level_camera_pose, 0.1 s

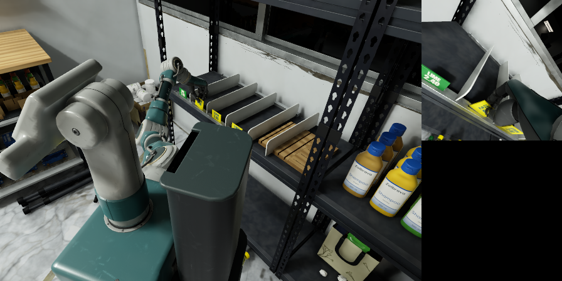R -43 638 1070, 17 98 -7, 81 -10 58, 0, tips 15 40 124, 24 52 126, 6 54 125, -10 43 56, -22 42 51. Base. Camera 1360, 1 64 77, 100 -1 0
R489660518517598493581490558000t500500500i500500500m500500500r500500500l500500500 B500500500

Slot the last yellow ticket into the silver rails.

R489661518519598491581489558000t502516494i497490496m499492496l501499501
